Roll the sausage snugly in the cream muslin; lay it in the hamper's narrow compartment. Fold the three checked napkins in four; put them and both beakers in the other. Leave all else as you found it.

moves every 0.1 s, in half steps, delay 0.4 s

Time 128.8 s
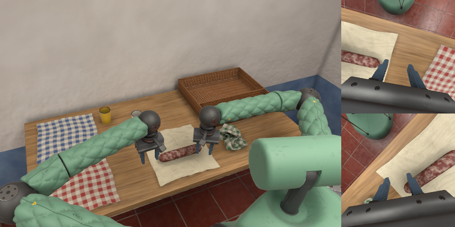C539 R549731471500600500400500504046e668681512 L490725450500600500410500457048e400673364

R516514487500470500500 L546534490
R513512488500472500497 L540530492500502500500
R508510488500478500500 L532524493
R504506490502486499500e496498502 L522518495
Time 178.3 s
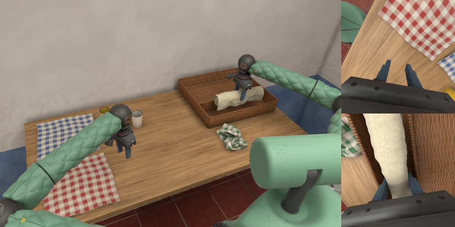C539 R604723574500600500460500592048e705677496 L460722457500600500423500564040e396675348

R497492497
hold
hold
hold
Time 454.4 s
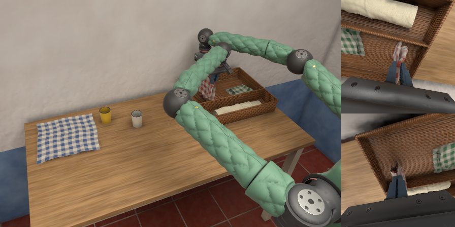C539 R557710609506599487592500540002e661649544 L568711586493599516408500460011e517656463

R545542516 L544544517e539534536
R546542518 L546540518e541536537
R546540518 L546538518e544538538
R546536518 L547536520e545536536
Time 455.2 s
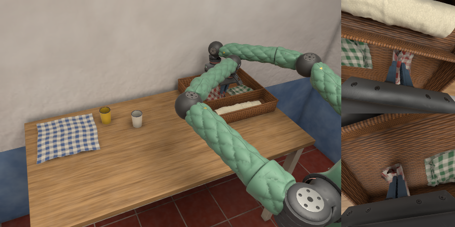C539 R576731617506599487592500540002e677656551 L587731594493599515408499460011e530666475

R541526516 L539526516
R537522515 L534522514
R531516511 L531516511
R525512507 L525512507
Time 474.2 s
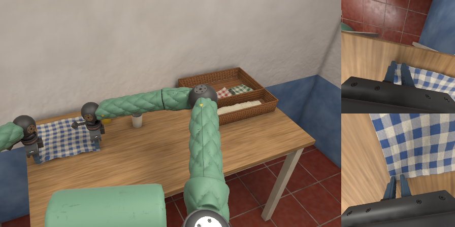C539 R420747492500600500467500594034e541656474 L357747465500600501460499592035e311677347

hold
hold
hold
hold
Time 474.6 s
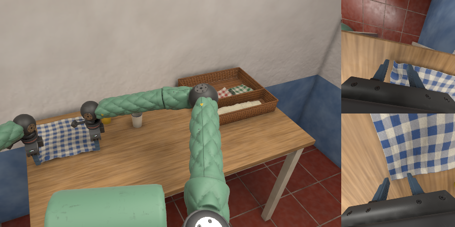C539 R420745492500600501467499594048e541656474 L357746466499600501460498592048e311676347

hold
R499498498 L499498498
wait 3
R503508492 L502506504
R504518488 L501516508
R503520492 L500520506
R501514497 L500516500
hold
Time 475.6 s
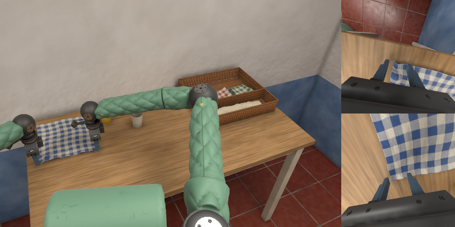C539 R420746492500600501467499594048e541656474 L357746466499600501460498592048e311677348

L501502497
hold
R499500498500500500494 L501502497500500500494
hold
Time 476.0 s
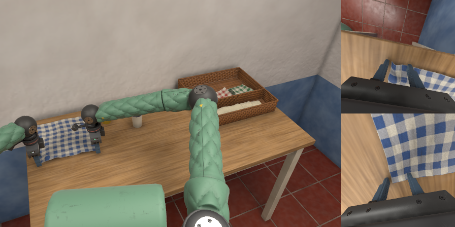C539 R420749490500600501467499594048e541658474 L357750467499600502460498592048e311679348

R500500500 L500502500
Re486508502
R502500499498500501494 L501502497500500500494
L499502498
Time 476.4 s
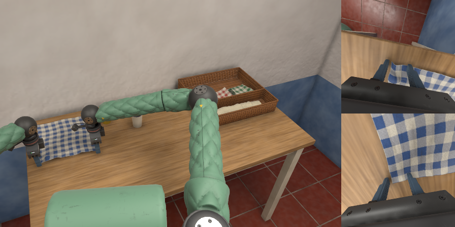C539 R420750490500600502467498594048e541658474 L357750467499600502460498592042e311679348

hold
R499502498
R499502498500500500494 L501502497497500499494
hold
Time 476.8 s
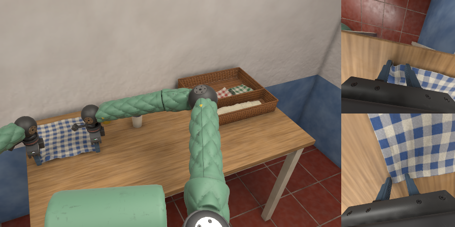C539 R420749491499600501467499594036e541658474 L357750467499600502460497592036e311679349

R502502499 L500502500
R502502499499500498494 L500502500500500500494
hold
R499502498
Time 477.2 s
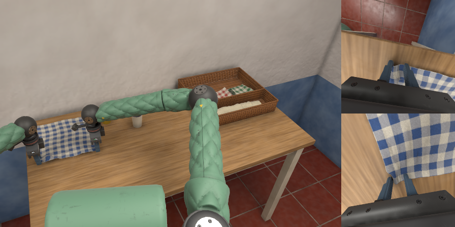C539 R420749491499600501467499594030e541658474 L357750467500600502460498592030e312679349

hold
hold
R502502499500500500494 L499502498500500500494
hold
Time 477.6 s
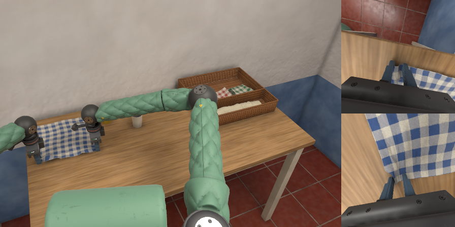C539 R420749491500600501467499594024e541657474 L357750467499600502460498592024e312679349

hold
R500502500
R500502500500500500494 L499502498498500501494
L500502500
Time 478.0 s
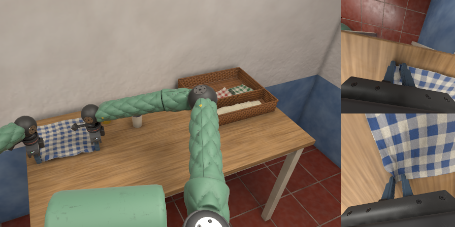C539 R420749491500600501467499594018e541657474 L357750468499600502460498592018e312679349

hold
hold
R501502497500500500496 L499502498500500500496
R500502500
R500502500500500500497
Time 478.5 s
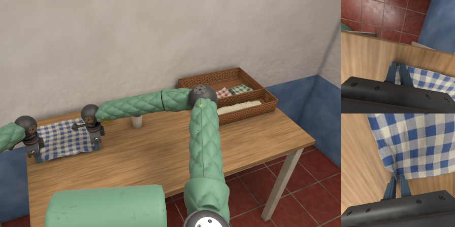C539 R420749491500600501467498594013e541658474 L357749468499600501460498592012e312679349

L500502500
L500502500500498500495
R500502500 L500502500500498500495
L499502498500500500500
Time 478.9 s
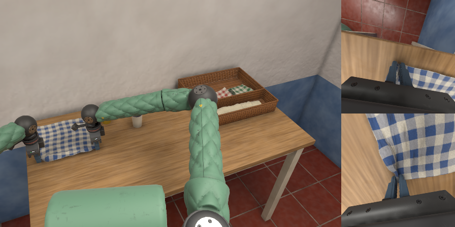C539 R420749491499600501467498594002e541658474 L357749468499600502460498592010e312679349

hold
hold
hold
hold
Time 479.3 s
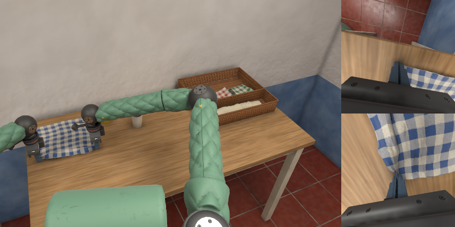C539 R420749491499600501467499594002e540658474 L357749468499600502460498592002e312679350

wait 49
R501492497e484512502 L500494496e506498510
R504482494499498498500e489498500 L501484493
R507472486e497492499 L504472488498502501500
R511464478498498501500e504492498 L506466478
R518472469498498501500e508496499 L509472468499502498500
R520480464 L513480462499502498500
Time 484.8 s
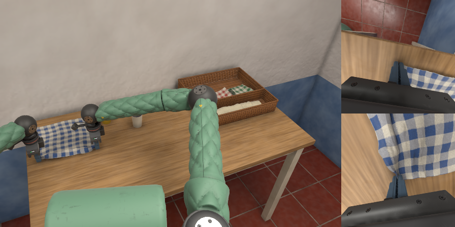C539 R420749491500600501467499594002e541657474 L357749468499600501460498592002e312677349

R523488450499498498500 L519488451
R528492437 L524492438500502500500
R531492427500498500500 L527492428
R535492421e518496497 L530492421e482500462
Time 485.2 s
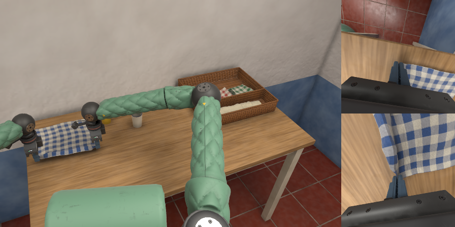C539 R423743485500600500465500594002e545653473 L358743462500600501461499592002e309675345

R535492421e514494497 L532492420e483498464
R533492424e512496497 L531494422498502501500e486502467
R532494426e513500499 L529494428e489504468
R530494431e508500499 L528492432e488502470
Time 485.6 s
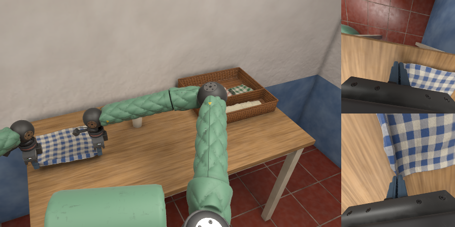C539 R429742470500600500464500593002e551652472 L364742447500600501462499593002e305674336

R529492434e506500500 L525490436e490502470
R529492434e506500500 L525492436e490504471
R529492434e504500498 L527492433e490502470
R528494437e502500499 L527492435e491502473
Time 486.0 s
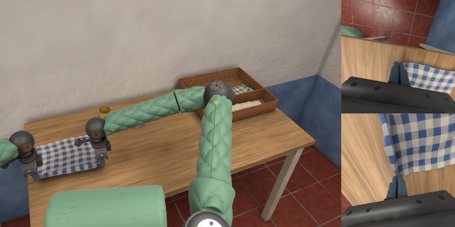C539 R435741455500600500464500593002e556650471 L370741432499600501463499593002e301673327

R527494439 L525492440e491502473
R524494447 L521494450
R517496458 L516496459
R514496471 L513496469
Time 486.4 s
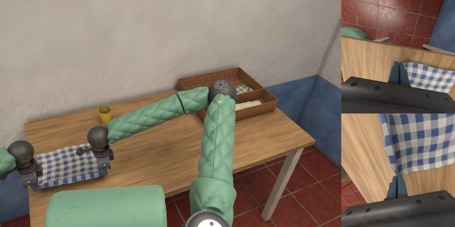C539 R441739441500600500464500593002e558648470 L376740418499600501463499593002e298673319

R508496484 L507496484
hold
hold
hold
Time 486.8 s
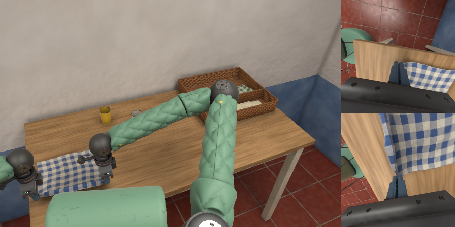C539 R445739432500600500464500593002e559648470 L379739409500600501463499593002e297673314

R500490504497498499500 L499492503497500499500
R497480510497498497500 L497484508497498497500
R493472520495498498500e496492500 L493476516495498498500
R491468525492498497500 L491474521493498499500
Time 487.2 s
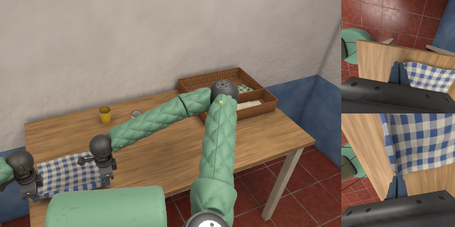C539 R445739431500600500464500593002e559648470 L379739409500600500463500593002e297673314

R489470531492498497500 L491474525492498497500
R490474532492498497500 L490478528492498497500
R487474538490500496500 L488476533490500496500
R484474541489500494500 L486476534488500496500
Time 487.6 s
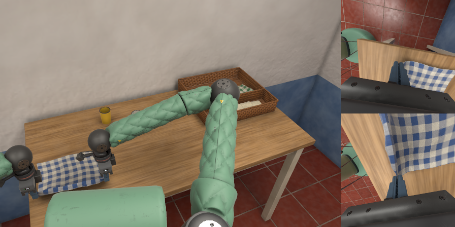C539 R443733435502600496463505593002e560646469 L378735412502600496462504592002e298671316

R484476545489500494500e478504505 L485478537488500496500
R483480548488500496500e478504505 L484482539488500496500e516494545
R483484548488500496500 L484486541488500496500e518494549
R482490546489500494500 L484490539488500496500
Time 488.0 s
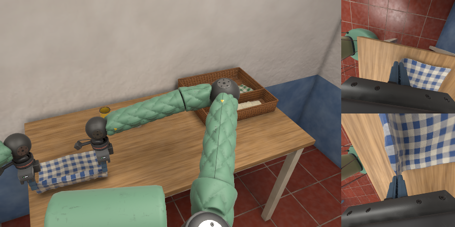C539 R440728443505599488463513592002e559646470 L375731419505599488462513592002e300670322

R483498544489500494500 L485498537489500494500
R483504544490500496500 L484504535490500496500
R484510541490500496500 L484506535490500496500
R484512541490500496500 L486508534490500496500
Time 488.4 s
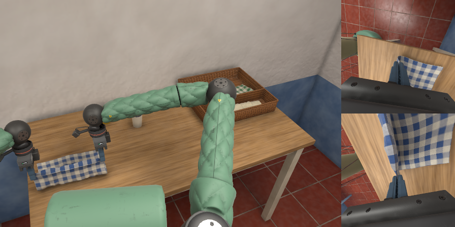C539 R436726454508597479463523590002e555647470 L372728428508597479462522590002e303668331

R487514538491500495500 L487510531490500497500
R487516536491500495500 L486512529490500497500
R487520536491500495500e455522507 L486516529490500497500e521514545
R488524535492500497500 L488520529492500497500e522516543
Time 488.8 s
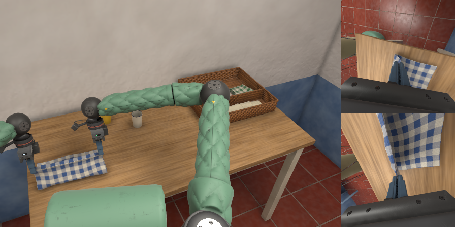C539 R432728463512595470464532588002e550651472 L368730436512595471463532588002e306670338

R489528531492500497500 L489522526492500497500e524518542
R491528525494498496500e462534507 L489524520492500497500
R493530520494498496500e462528507 L492524516493500499500e521524535
R493524516 L492522512
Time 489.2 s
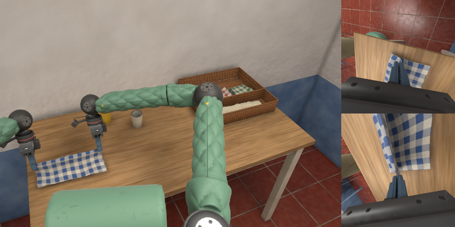C539 R429732472514592463465539585002e544654473 L366734443515592464464539585002e310672346

R497530510497500499500 L496528506498500501500
R499524507 L496520506497500499500
R500520504499500498500 L497516503
R501512502 L497512499
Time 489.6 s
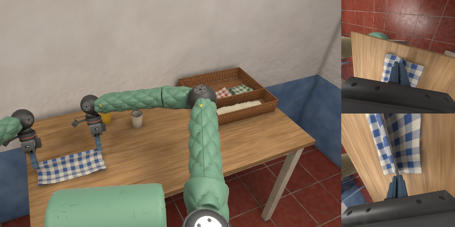C539 R427739477516590459466544583002e540659474 L364740448517590460465544583002e313675351

R502506499 L498506496
hold
hold
R501496502500500500511 L498496501498500501511
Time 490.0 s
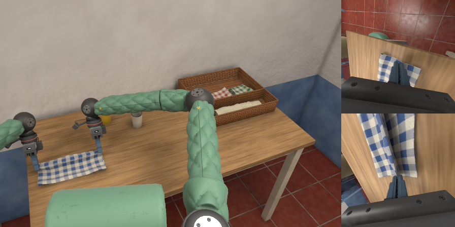C539 R426743478517589458466546582002e538662475 L363744449517589458465545582002e313678352

R500494506500500500524 L497494503498500501524
R499494509 L497492503
R497494508502500499505 L499492503500502500529
R496494506 L497494503
R498494505 L496494506
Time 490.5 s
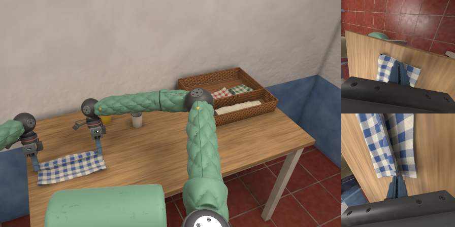C539 R426743479517589457466546582015e538662475 L363744449517589458465545582002e314678353

R497496508 L496496512
R496496510 L494496518
R493496514 L492496523
R492494516 L489494526e523502534
